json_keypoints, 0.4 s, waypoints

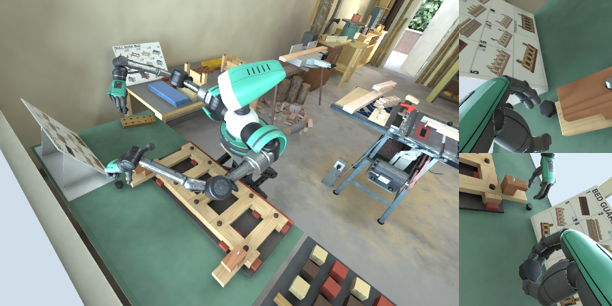R 545 -378 198, 1 0 -100, 44 90 1, 28, tips 15 26 124, 24 70 125, 7 69 125, -10 43 56, -22 42 51. L 652 -13 84, 1 0 -100, -47 88 0, 48, tips 15 -15 124, 23 -78 125, 6 -78 125, -10 -40 66, -21 -39 60. Base. Camera 716 706 849, -50 -58 -65, -83 53 16
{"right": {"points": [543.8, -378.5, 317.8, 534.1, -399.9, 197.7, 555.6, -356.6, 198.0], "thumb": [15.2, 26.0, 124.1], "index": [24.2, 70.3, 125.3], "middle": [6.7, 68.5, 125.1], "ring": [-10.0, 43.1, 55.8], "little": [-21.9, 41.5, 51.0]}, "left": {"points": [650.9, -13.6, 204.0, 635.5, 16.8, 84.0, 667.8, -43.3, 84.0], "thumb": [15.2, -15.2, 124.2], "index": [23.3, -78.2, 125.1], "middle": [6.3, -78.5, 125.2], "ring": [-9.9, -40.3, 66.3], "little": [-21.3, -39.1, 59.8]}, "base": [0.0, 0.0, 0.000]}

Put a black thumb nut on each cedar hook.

{"right": {"points": [543.8, -378.5, 317.9, 537.4, -393.2, 197.8, 552.3, -363.1, 198.0], "thumb": [19.0, 59.1, 111.0], "index": [21.3, 50.2, 119.2], "middle": [6.0, 52.2, 118.8], "ring": [-10.1, 43.3, 55.6], "little": [-21.5, 41.5, 50.9]}, "left": {"points": [667.7, -45.3, 195.2, 653.3, -14.4, 75.1, 686.6, -74.3, 75.3], "thumb": [15.4, -14.8, 124.2], "index": [23.6, -78.2, 124.5], "middle": [6.3, -78.8, 124.8], "ring": [-9.8, -40.3, 66.8], "little": [-21.0, -39.2, 60.3]}, "base": [0.0, 0.1, 0.000]}
